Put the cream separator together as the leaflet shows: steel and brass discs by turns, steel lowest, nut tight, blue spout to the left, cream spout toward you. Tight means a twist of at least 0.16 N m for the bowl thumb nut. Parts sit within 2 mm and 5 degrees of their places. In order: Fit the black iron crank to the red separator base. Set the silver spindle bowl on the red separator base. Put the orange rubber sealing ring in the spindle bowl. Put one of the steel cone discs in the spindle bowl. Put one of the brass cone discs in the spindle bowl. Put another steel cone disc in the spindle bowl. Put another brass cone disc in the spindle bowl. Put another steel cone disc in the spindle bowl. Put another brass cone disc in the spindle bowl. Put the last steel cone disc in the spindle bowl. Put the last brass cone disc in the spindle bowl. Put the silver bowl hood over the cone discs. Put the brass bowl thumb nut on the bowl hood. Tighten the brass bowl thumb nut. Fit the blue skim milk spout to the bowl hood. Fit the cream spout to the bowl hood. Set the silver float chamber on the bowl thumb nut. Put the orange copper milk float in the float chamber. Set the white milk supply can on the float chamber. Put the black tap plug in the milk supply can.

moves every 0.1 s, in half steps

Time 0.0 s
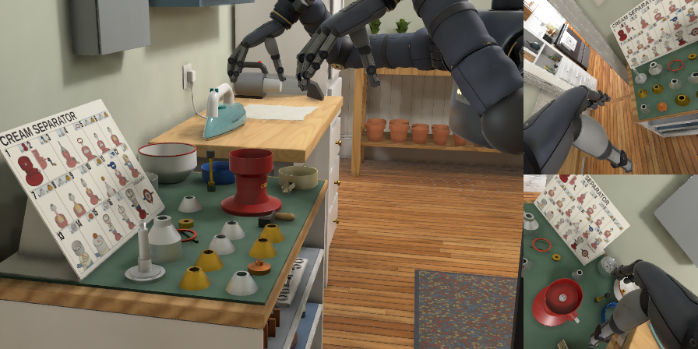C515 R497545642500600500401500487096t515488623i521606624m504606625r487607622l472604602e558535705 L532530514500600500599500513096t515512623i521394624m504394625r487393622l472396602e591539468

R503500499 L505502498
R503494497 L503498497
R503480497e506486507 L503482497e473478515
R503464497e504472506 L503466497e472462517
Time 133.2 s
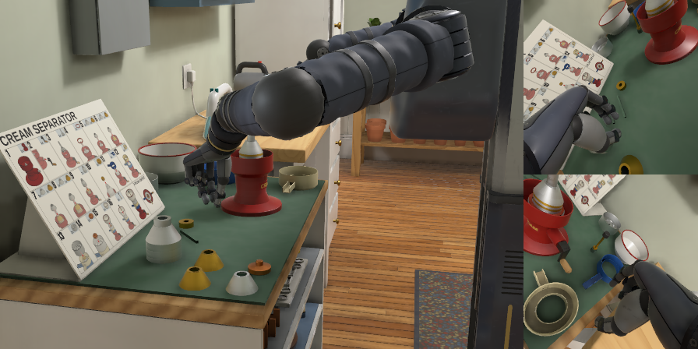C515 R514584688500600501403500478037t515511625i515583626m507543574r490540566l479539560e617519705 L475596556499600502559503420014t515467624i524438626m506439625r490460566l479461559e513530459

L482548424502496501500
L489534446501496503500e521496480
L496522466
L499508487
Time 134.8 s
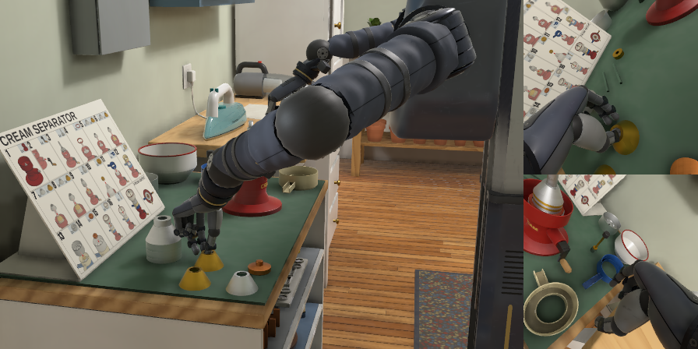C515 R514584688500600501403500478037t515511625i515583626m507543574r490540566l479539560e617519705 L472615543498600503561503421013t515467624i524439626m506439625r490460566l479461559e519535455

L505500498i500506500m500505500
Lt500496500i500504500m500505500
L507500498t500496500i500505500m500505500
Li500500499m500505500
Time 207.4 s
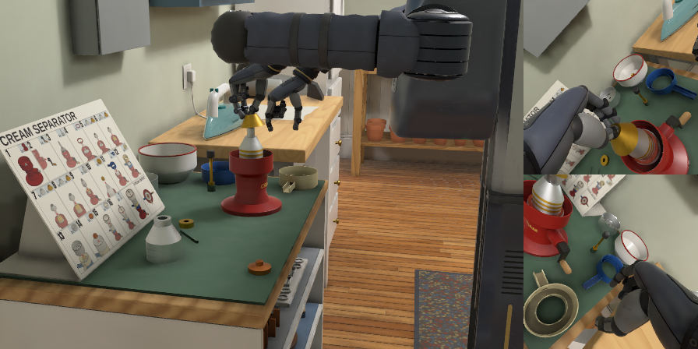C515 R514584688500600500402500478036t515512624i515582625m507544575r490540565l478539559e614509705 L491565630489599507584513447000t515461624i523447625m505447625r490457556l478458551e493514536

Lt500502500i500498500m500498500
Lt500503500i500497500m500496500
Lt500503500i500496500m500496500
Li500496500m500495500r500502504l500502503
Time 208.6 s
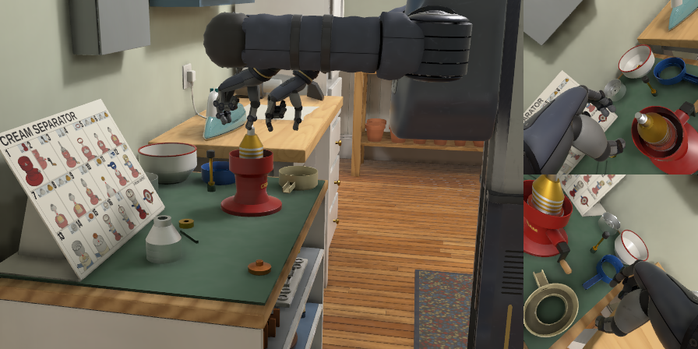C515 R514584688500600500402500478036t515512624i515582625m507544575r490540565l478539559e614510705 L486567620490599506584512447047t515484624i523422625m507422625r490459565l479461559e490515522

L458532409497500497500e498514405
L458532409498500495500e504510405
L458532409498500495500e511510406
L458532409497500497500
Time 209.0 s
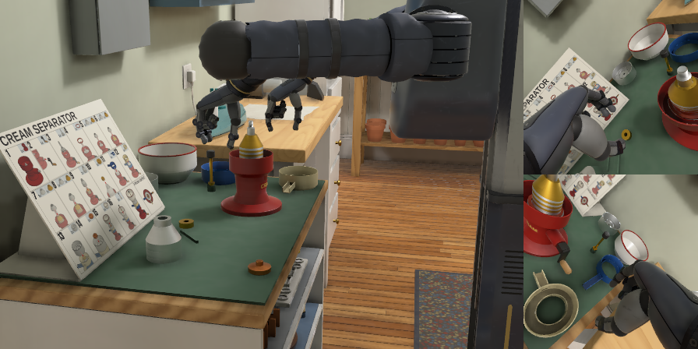C515 R514584688500600500402500478036t515512624i515582625m507544575r490540565l478539559e614510705 L475575597493600504584508447048t515484624i523422625m507422625r490459566l479461560e491517502

L456530408497500497500
L456532408498500495500
L457532411e527506425
Re483508504 L457532411497500497500
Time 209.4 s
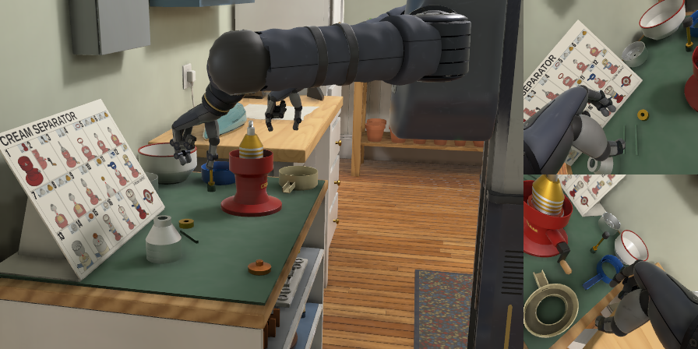C515 R514584688500600500402500478036t515512624i515582625m507544575r490540565l478539559e614510705 L465581578496600503584505447048t515484624i523422625m507422625r490459566l479461560e496519483

L457530411497500497500
L457530411497500497500
L462532415497500497500
L466524427499500497500
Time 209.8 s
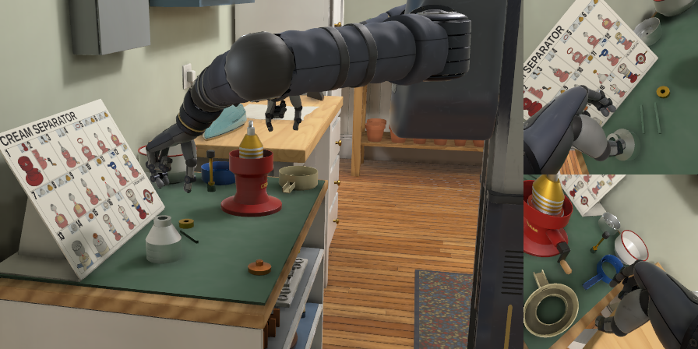C515 R514584688500600500402500478036t515512624i515582625m507544575r490540565l478539559e614509705 L455588559499600501584501446048t515484624i523422625m507422625r490459566l479461560e503520470

L477518448
L486512469498500499500
L495506485
hold
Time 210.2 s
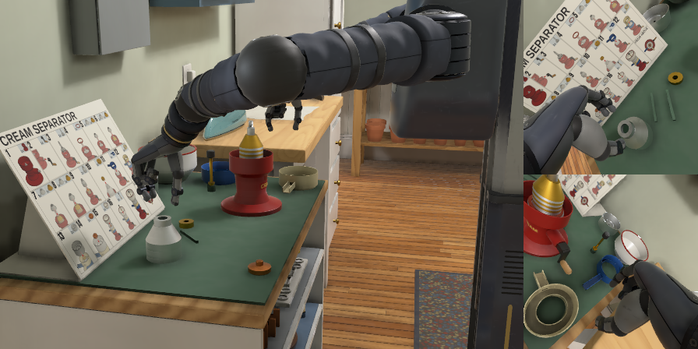C515 R514584688500600500402500478036t515512624i515582625m507544575r490540565l478539559e614509705 L451590551500600500584500446048t515484624i523422625m507422625r490459566l479461560e506520466

hold
hold
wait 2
L505500504
hold
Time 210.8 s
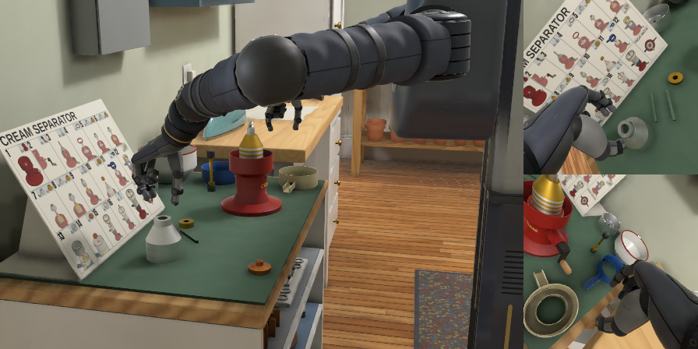C515 R514584688500600500402500478036t515512624i515582625m507544575r490540565l478539559e614509705 L452590551500600500584500446048t515484624i523422625m507422625r490459566l479461560e506520466

hold
hold
L503514499
L503530499
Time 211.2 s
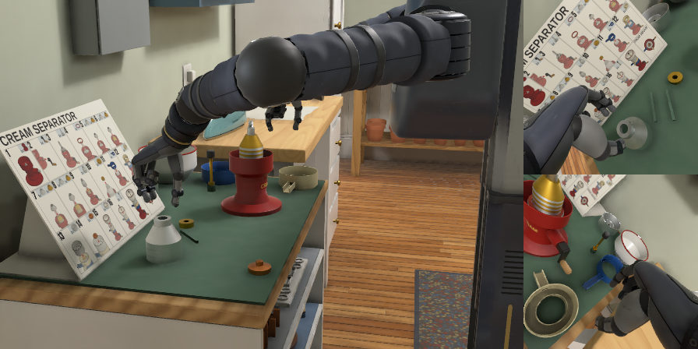C515 R514584688500600500402500478036t515512624i515582625m507544575r490540565l478539559e614509705 L452592551500600500584500446048t515484624i523422625m507422625r490459566l479461560e506521466

L503542499500498500500
L502548501
L502540501
L503528499
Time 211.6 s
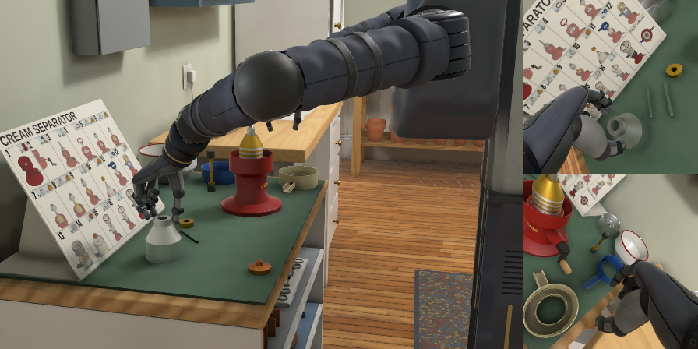C515 R514584688500600500402500478036t515512624i515582625m507544575r490540565l478539559e614509705 L451600551500600500585500447048t515484624i523422625m507422625r490459566l479461560e505525467

L504514500
L504506500500500500500
hold
hold
Lt500496500i500504500m500504500
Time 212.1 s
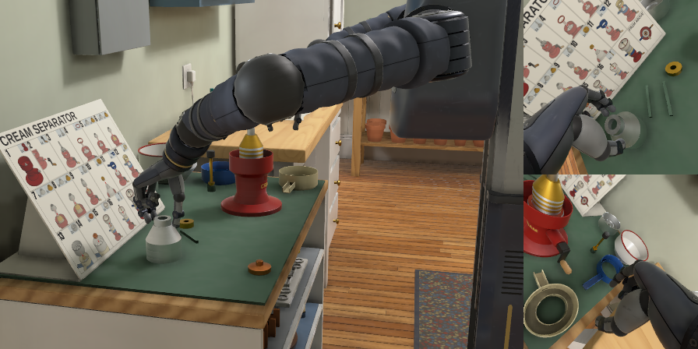C515 R514584688500600500402500478036t515512624i515582625m507544575r490540565l478539559e614509705 L451602551500600500585500447047t515484624i523422625m507422625r490459566l479461560e505526467

Lt500488500i500511500m500512500
L502500501t500488500
Lt500499500i500501500m500501500e491494512
Lt500497499i500501500m500501499r500500499l500500499
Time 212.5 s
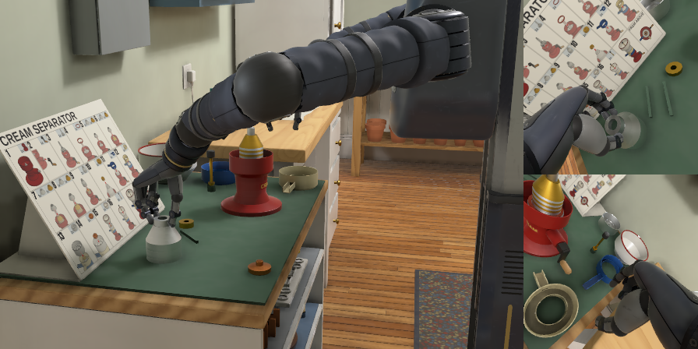C515 R514584688500600500402500478036t515512624i515582625m507544575r490540565l478539559e614509705 L451602551500600500585500447030t515475624i524431625m507431625r490459566l479461560e505526468

Lt501491497i500503499m500503498r500500497l501500497
Lt501482495i499509498m499509497
Lt501485496r500500497
Lr500500497l501500497
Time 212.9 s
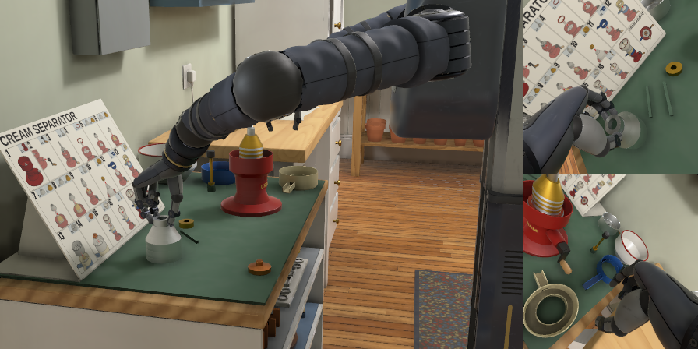C515 R514584688500600500402500478036t515512624i515582625m507544575r490540565l478539559e614509705 L451602551500600500585500447026t515473623i523431625m506432624r490459563l479461557e505525468

Lt501487497
Lr500500497
L504498500t501486497i499508499r500500497l500500498
L504488500
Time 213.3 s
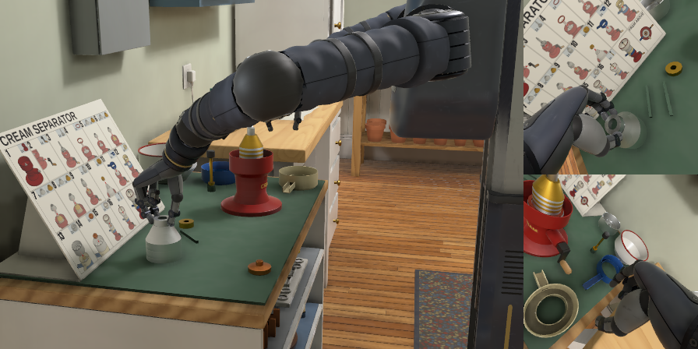C515 R514584688500600500402500478036t515512624i515582625m507544575r490540565l478539559e614509705 L452602551500600500585500447026t515472624i523431625m506432624r490460559l479461554e505525468

L505476504i499509498m500507498r500499497l500499498
L512462520
L522450536
L532440557
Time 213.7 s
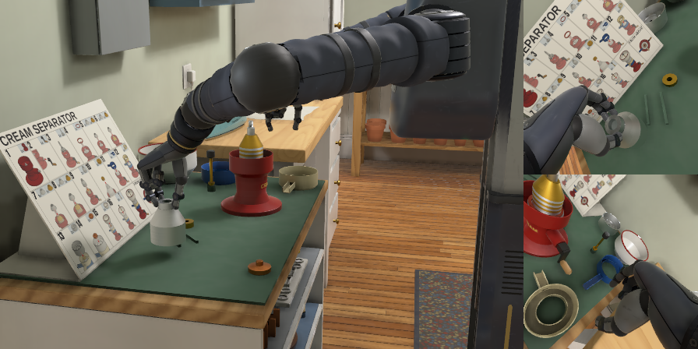C515 R514584688500600500402500478036t515512624i515582625m507544575r490540565l478539559e614509705 L454592556500600500585500447025t515473624i523432625m506433624r491459557l479460552e504523468

L540440569t502485496i499508498r499499499l500499499e470474544
L543438577
L543440577
L544440575
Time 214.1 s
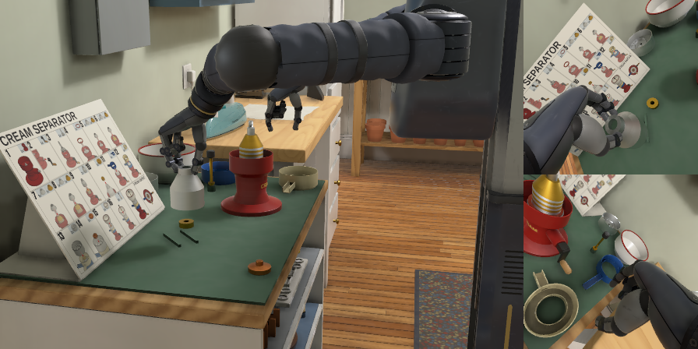C515 R514584688500600500402500478036t515512624i515582625m507544575r490540565l478539559e614509705 L462581570500600500585500447025t515473624i524432625m506433624r490458557l479459551e498517478

L544438575m501506499r500499499l500499500
L544438575e474466567
L544438575e477466570
L544438575e481464576
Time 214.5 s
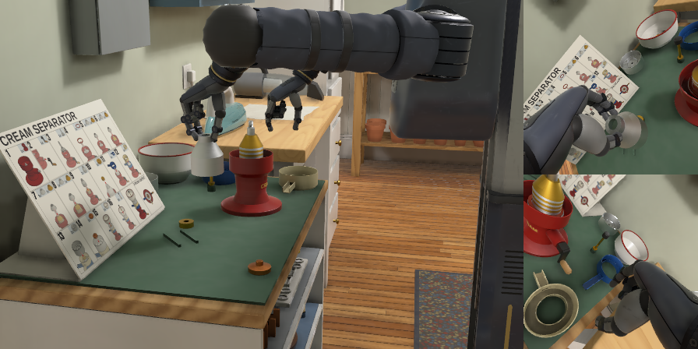C515 R514584688500600500402500478036t515512624i515582625m507544575r490540565l478539559e614509705 L472566588500600500585500447025t515473624i524432625m507433625r490457556l478458551e493510491

L541440576
L542440574
L542440574
L544438575
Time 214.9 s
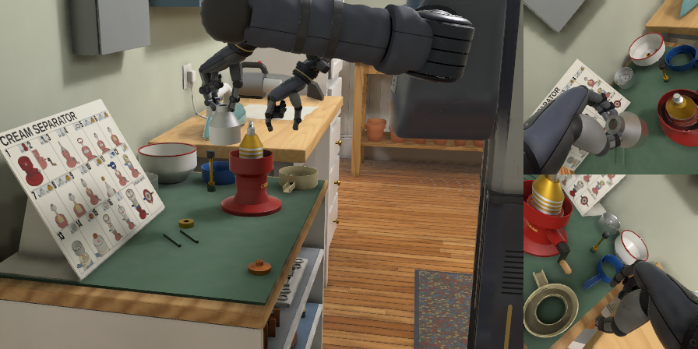C515 R514584688500600500402500478036t515512624i515582625m507544575r490540565l478539559e614509705 L480553604500600500585500447025t515473624i524432625m507433625r490457556l478458551e491503508

L544440575e505464581
L543444577e510466581
L545452577e513474582
L544478575e513490578
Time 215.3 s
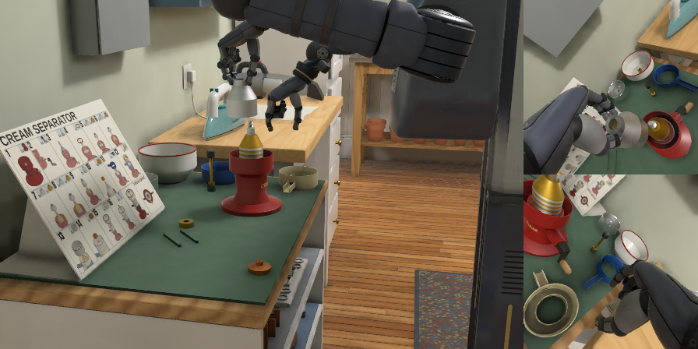C515 R514584688500600500402500478036t515512624i515582625m507544575r490540565l478539559e614509705 L489542621500600500585500447025t515473624i524432625m507433625r490457556l478458551e493494526

L539506566e512506569
L525524542e505516543
L511526515e499518515
L504514501
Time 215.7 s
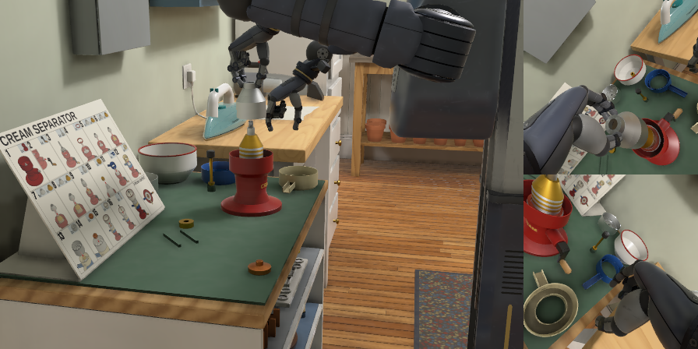C515 R514584688500600500402500478036t515512624i515582625m507544575r490540565l478539559e614509705 L493546629500600500585500447025t515473624i524432625m507433625r490457556l478458551e495495536

hold
hold
hold
L504502500499500502500
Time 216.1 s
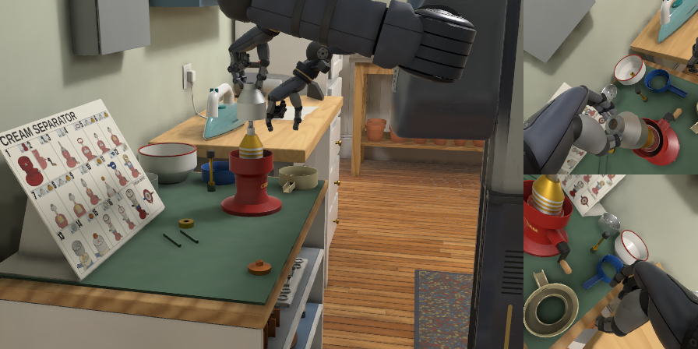C515 R514584688500600500402500478036t515512624i515582625m507544575r490540565l478539559e614509705 L493546629500600500585500447025t515473624i524432625m507433625r490457556l478458551e495496536

L503510497498502506500
L503530497498502506500
L505552498
L504566500e489562506
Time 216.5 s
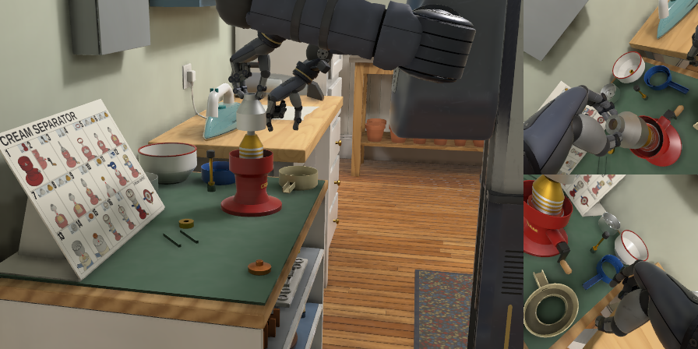C515 R514584688500600500402500478036t515512624i515582625m507544575r490540565l478539559e614509705 L494552628497600499584501446025t515473624i524432625m507433625r490457556l478458551e495498537

L503570499e489572506
L503568499e492580505
L503562499499500502500e495574502
L503548499e496554499
